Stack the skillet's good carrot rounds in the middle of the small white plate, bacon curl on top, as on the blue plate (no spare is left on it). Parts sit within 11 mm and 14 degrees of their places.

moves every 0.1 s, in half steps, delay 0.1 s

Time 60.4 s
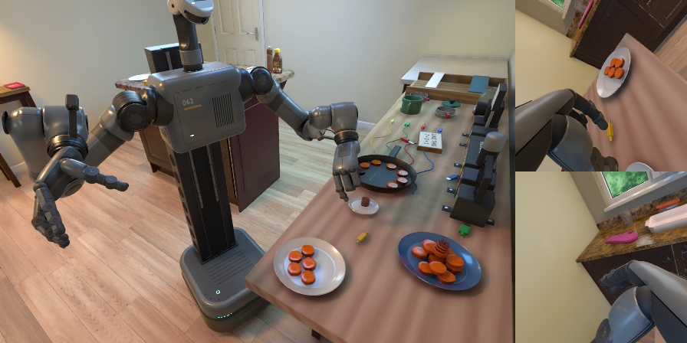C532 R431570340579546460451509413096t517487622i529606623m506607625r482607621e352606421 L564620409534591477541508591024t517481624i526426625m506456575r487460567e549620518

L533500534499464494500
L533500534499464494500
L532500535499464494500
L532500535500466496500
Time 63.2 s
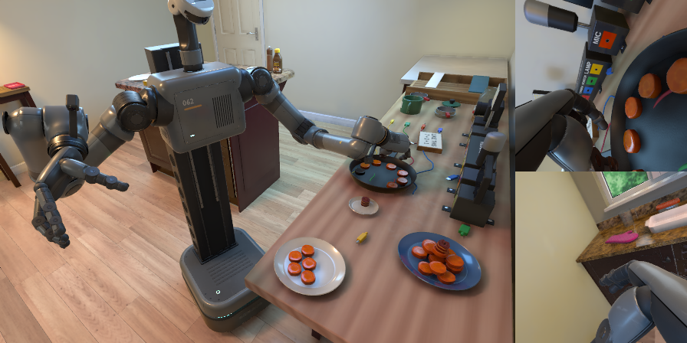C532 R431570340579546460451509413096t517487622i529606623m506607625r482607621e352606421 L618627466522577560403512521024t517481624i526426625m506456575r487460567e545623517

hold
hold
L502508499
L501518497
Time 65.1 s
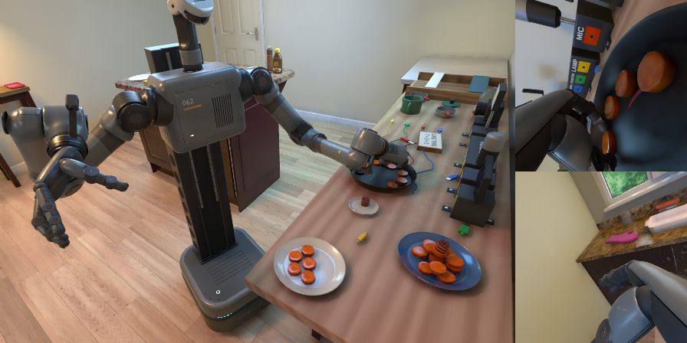C532 R431570340579546460451509413096t517487622i529606623m506607625r482607621e352606421 L618636465522577560403512520017t517476624i526430625m506456575r487460567e543625517

Lt501496499i500505499m500500499r500500499
Lt501494498i499507498m500500497r500500497
hold
Lt501494499i500508499m500500497r500500497
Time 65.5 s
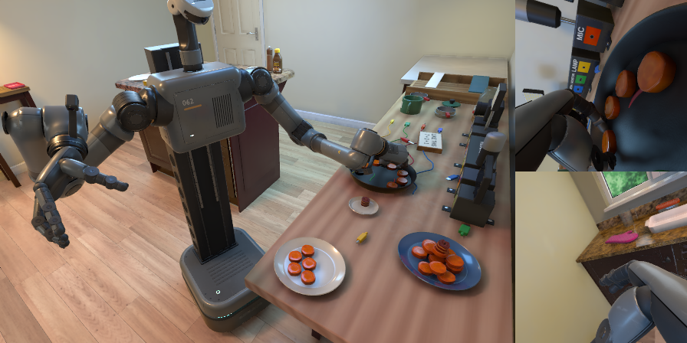C532 R431570340579546460451509413096t517487622i529606623m506607625r482607621e352606421 L618636465522577560403512520015t517475624i526430625m506456574r487460566e543625518

Lm500500497r500500497
Li499507499m500500497r500500497
Lm500500497r500500497
L501490502
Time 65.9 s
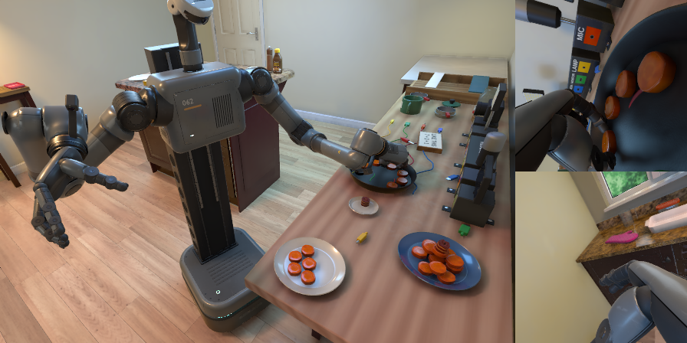C532 R431570340579546460451509413096t517487622i529606623m506607625r482607621e352606421 L618636465522577560403512520015t516475623i526431625m506456569r487460561e543625518

L497476499m500500497r500499498
L490452490500504500500i500506499m500500497e514488496
L480436477500512500500t501496499i500504499m500500499r500499499
L460442454500518500500m500500501r500499501
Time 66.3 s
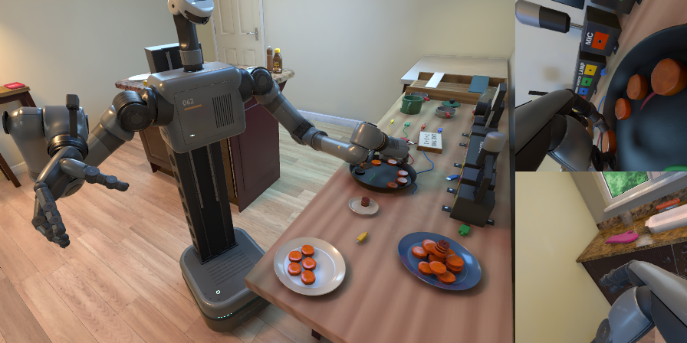C532 R431570340579546460451509413096t517487622i529606623m506607625r482607621e352606421 L617629464524577560403512523015t516475624i525431625m506456566r487459559e544624517

L440458433500524500500r500500501
L430472423500528500500m500500502
L429484421500528500500
L428492419500530500500
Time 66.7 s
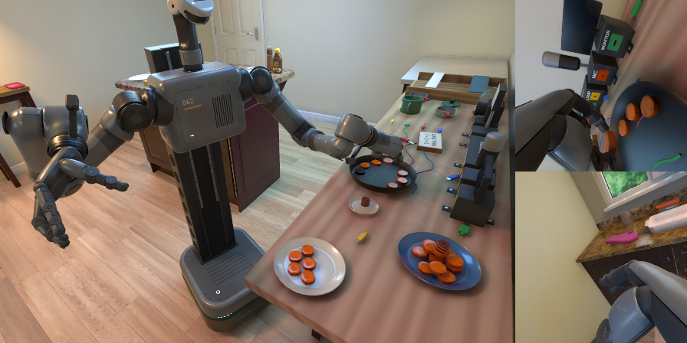C532 R431570340579546460451509413096t517487622i529606623m506607625r482607621e352606421 L604621449535577554410512541015t516475623i526431625m506456568r487459560e545623512

L426498420500530500500e495502471
L426500420500532500500
L429500421501532502500
L429500421499532503500
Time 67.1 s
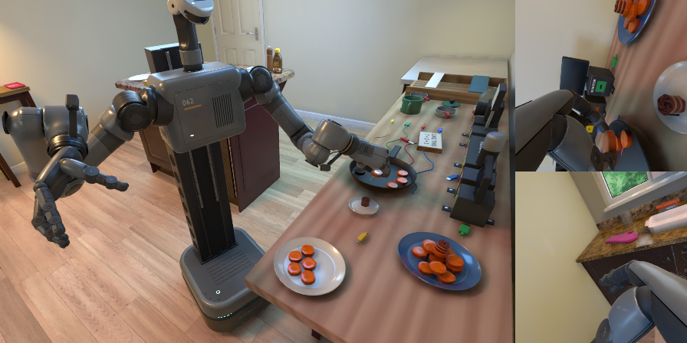C532 R431570340579546460451509413096t517487622i529606623m506607625r482607621e352606421 L589620431547576545422512561015t516475623i526431625m506456568r487459560e543624505

L428500419498534501500
L427500422498534501500
L427500422500534500500
L429500421500534500500e492494463
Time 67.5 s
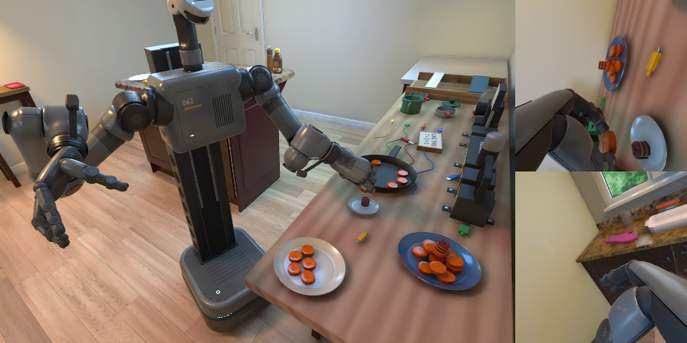C532 R431570340579546460451509413096t517487622i529606623m506607625r482607621e352606421 L573620412556576532439512579015t516475623i526431625m506456568r487459560e540625497

L429500421498534501500e494492462
L429500421498532501500
L429500421499532503500i500505499r500500501
L430502423500532500500t501495499
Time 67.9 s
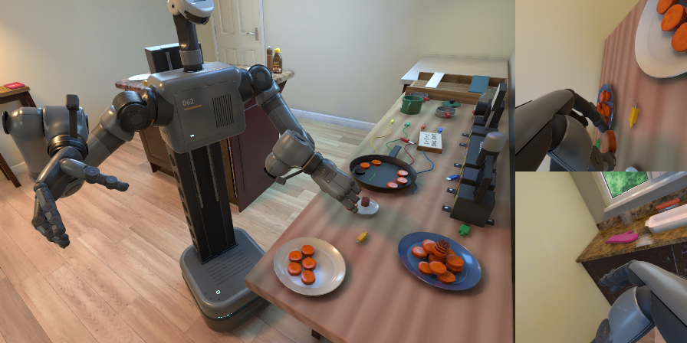C532 R431570340579546460451509413096t517487622i529606623m506607625r482607621e352606421 L558620394562576517461512591015t516475623i526431625m506456568r487459560e538624488

L430508423500532500500t501494499i499506498m500500499r500500499
L430514423498530501500t501493499i499507498m500500498
L434522425498526501500r500499498
L447532440498522501500m500500498
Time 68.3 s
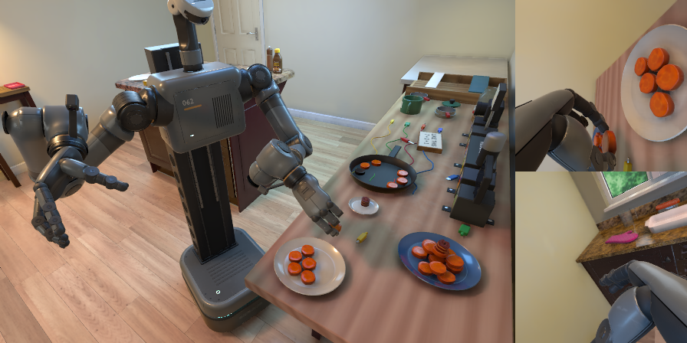C532 R431570340579546460451509413096t517487622i529606623m506607625r482607621e352606421 L543622376565576502483512598015t516475623i525432625m506456567r487459560e534621478

L462540457498518501500r500499499
L480536477498512501500
L493528492500506500500
Lt502494499i500505499
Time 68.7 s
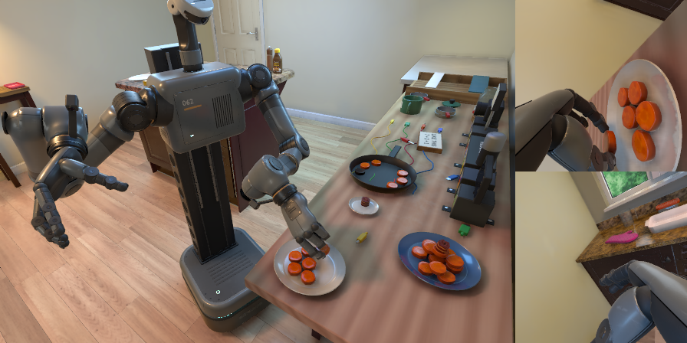C532 R431570340579546460451509413096t517487622i529606623m506607625r482607621e352606421 L535630367564576495494512599015t516475624i525432625m506456566r487458558e531621474

L500504500t502496499i500504499m500500501r500501501
hold
Lt501496499m500500502r500501502
L501500502
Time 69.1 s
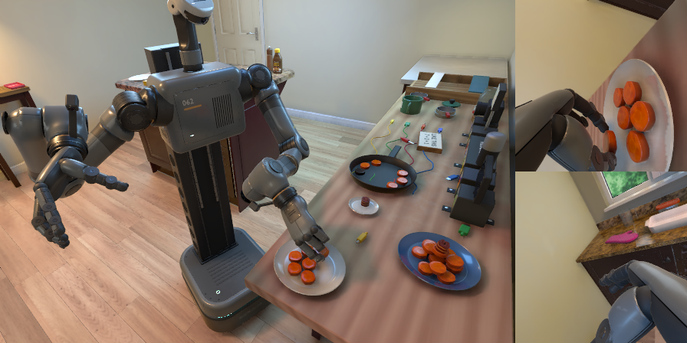C532 R431570340579546460451509413096t517487622i529606623m506607625r482607621e352606421 L535631367565576495494512599015t517475623i525431625m506456567r487458559e531621475

L500504500
L499510498e505498501
L499518498
L500522500
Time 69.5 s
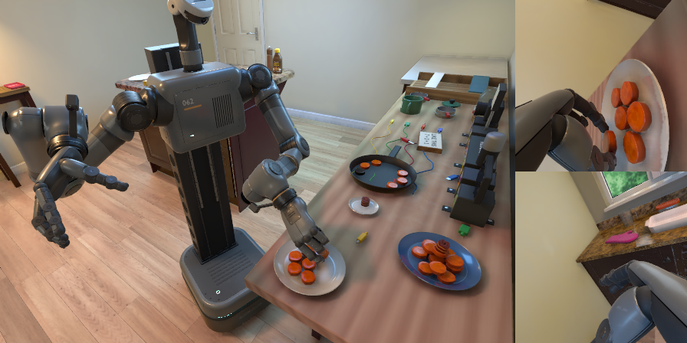C532 R431570340579546460451509413096t517487622i529606623m506607625r482607621e352606421 L535633367564576495494512599015t517476623i525431625m506456568r487459560e531621475

L500520500
L500514500
hold
hold
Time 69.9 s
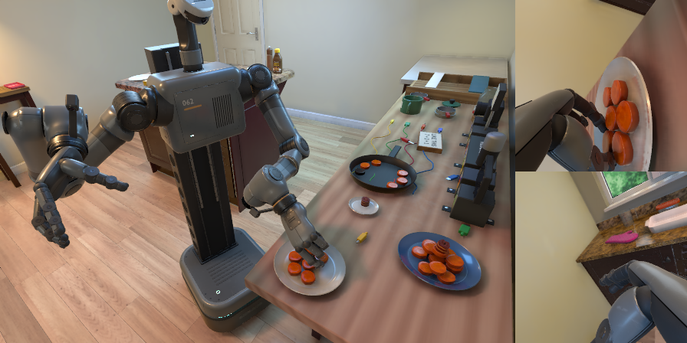C532 R431570340579546460451509413096t517487622i529606623m506607625r482607621e352606421 L535637367565576495494512599015t517476623i525431625m506456568r487459560e531622476

hold
Lt500498500i500502500
L501498502t500499500i500501500
Lt500501500i500499500
L500496500t500502500i500498500
L500490500t500503500i500497500
L501478502t500503500
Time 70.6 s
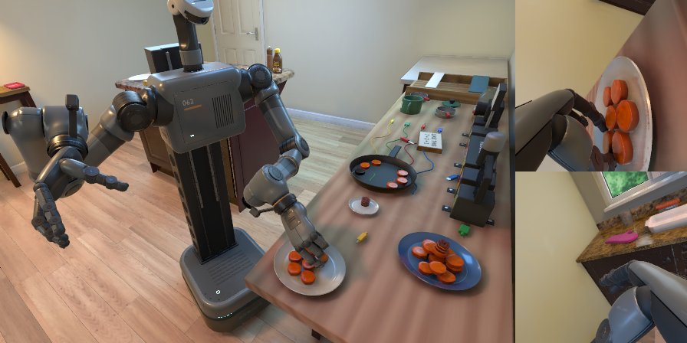C532 R431570340579546460451509413096t517487622i529606623m506607625r482607621e352606421 L535636367564576495494512599017t517477624i526430625m506456568r487459560e531622476

L508458507t500503500m500500502r500501502
L519442517499498503500i500499500m500500505r500501504
L540444537499494503500i500499500m500500505r500501505
L559456558501492502500m500500504r500500504
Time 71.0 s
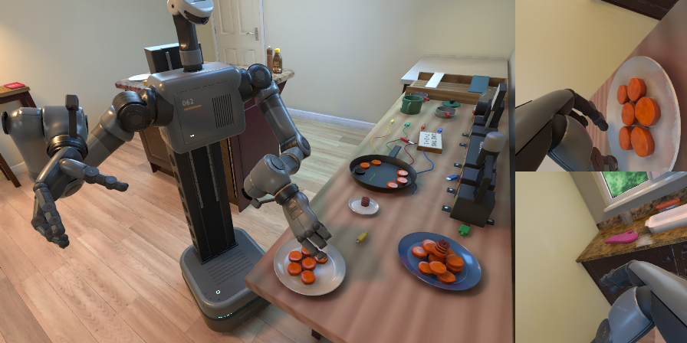C532 R431570340579546460451509413096t517487622i529606623m506607625r482607621e352606421 L537628369564577495493512599022t517480624i526428625m506456570r487460562e532621475

L571470567501490502500m500500503
L575484570501490502500e535506556
L576492572501490502500r500500501e533504562
L574496573501488502500
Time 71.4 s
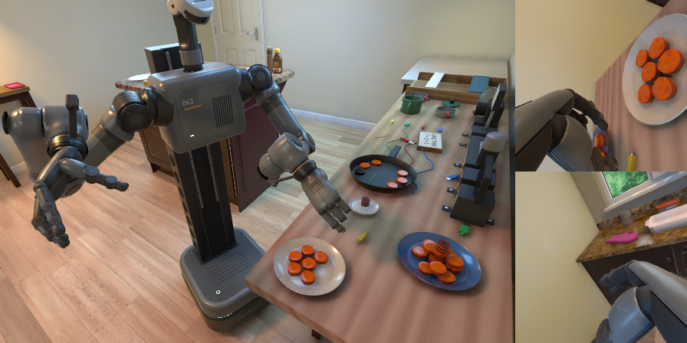C532 R431570340579546460451509413096t517487622i529606623m506607625r482607621e352606421 L551621383563578499487512598022t517480624i526427625m506456574r487460566e539622486

L574498573501488502500
L576500572501490502500
L576500572501488502500
L576502572501488502500
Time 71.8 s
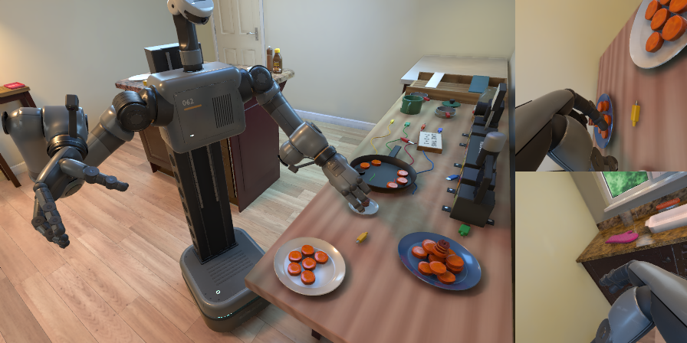C532 R431570340579546460451509413096t517487622i529606623m506607625r482607621e352606421 L568620399561579504479511597022t517480624i526427625m506456575r487460567e544623500

L576500572498488501500
L573500571498488501500
L574500573501488502500
L576500572501490502500
